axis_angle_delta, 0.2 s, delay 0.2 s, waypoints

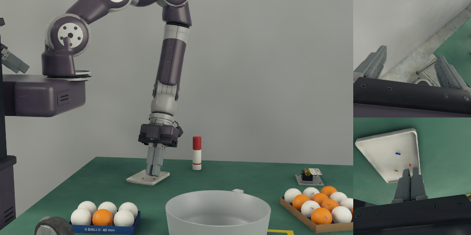R 99 -400 28, -41 8 -91, -22 -98 2, 6. L 352 98 282, 50 -62 -61, -75 -66 5, 94. Base. Camera -1092 -669 365, 97 17 -16, 17 -99 0

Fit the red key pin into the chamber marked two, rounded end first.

right position: 0.2 0.1 -0.2; rotation: 0.04 0.03 -1.00 2.7; gripper: 0.8
left position: -0.1 0.1 0.0; rotation: -0.83 -0.55 0.03 0.1
base: 0.0 0.0 0.0
